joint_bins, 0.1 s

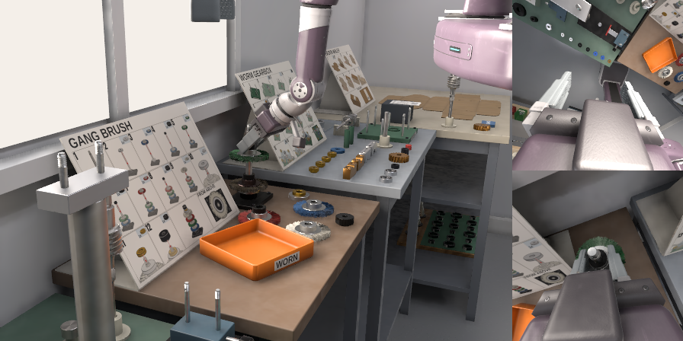R joints 27 65 38 72 -1 -41 1, 516 -421 152, 64 -32 -70, -46 -89 -1, 37. L joints 18 29 0 96 0 55 -18, 467 318 489, 0 0 -100, 0 -100 0, 94. Torso joints 895. Base. Camera 357 935 497, 10 -95 -29, -99 -11 1

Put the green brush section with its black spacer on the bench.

128 111 129 140 128 131 128 73 128 128 128 128 128 128 128 255 128 128 128 128
